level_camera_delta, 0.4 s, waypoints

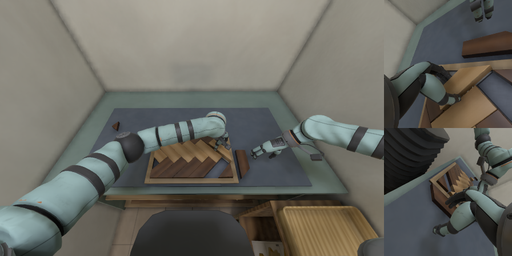R 298 497 250, 0 100 0, -100 0 3, 56, tips 13 5 105, 20 74 105, 6 74 105. L 130 533 324, -13 98 -17, -68 -21 -70, 39, tips 13 -12 104, 20 -64 105, 6 -64 105. Base. Head 0 45. Camera 570, 0 77 63, 100 0 0

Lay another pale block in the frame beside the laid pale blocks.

R474502500500500500501t500500500i500500500m500500500 L500500500500500500487t500501500i500499500m500499500 B500500500
